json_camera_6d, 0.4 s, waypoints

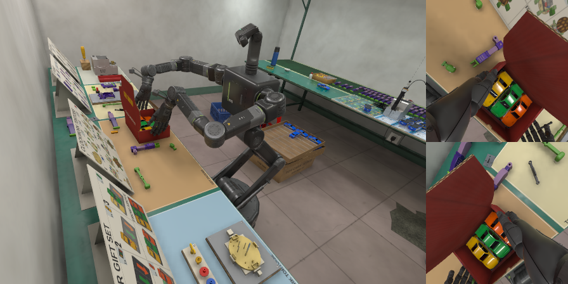R -406 -207 1315, 29 86 -41, -63 50 59, 31, tips 55 104 74, 27 144 93, 4 155 99, -18 147 95, -41 123 82. L -331 -146 1241, -67 -4 74, 10 -99 3, 29, tips 56 -103 74, 27 -143 97, 4 -153 102, -18 -145 97, -40 -123 85. Base. Camera 720, 12 -83 -54
{"right": {"position": [-0.406, -0.207, 1.315], "rotation": [-0.719, -0.087, -0.690, -0.631, 0.499, 0.595], "gripper": 0.031, "thumb": [0.055, 0.104, 0.074], "index": [0.027, 0.144, 0.093], "middle": [0.004, 0.155, 0.099], "ring": [-0.018, 0.147, 0.095], "little": [-0.041, 0.123, 0.082]}, "left": {"position": [-0.331, -0.146, 1.241], "rotation": [-0.737, -0.094, -0.670, 0.095, -0.995, 0.034], "gripper": 0.029, "thumb": [0.056, -0.103, 0.074], "index": [0.027, -0.143, 0.097], "middle": [0.004, -0.153, 0.102], "ring": [-0.018, -0.145, 0.097], "little": [-0.040, -0.123, 0.085]}, "base": [0.000, 0.000, 0.000]}

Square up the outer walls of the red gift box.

{"right": {"position": [-0.408, -0.202, 1.306], "rotation": [-0.743, -0.106, -0.661, -0.612, 0.506, 0.608], "gripper": 0.028, "thumb": [0.055, 0.104, 0.075], "index": [0.027, 0.143, 0.096], "middle": [0.005, 0.152, 0.104], "ring": [-0.017, 0.143, 0.100], "little": [-0.040, 0.122, 0.085]}, "left": {"position": [-0.345, -0.143, 1.230], "rotation": [-0.743, -0.104, -0.661, 0.118, -0.993, 0.023], "gripper": 0.025, "thumb": [0.056, -0.104, 0.074], "index": [0.028, -0.137, 0.103], "middle": [0.005, -0.151, 0.104], "ring": [-0.018, -0.145, 0.097], "little": [-0.039, -0.123, 0.085]}, "base": [0.000, 0.000, 0.000]}
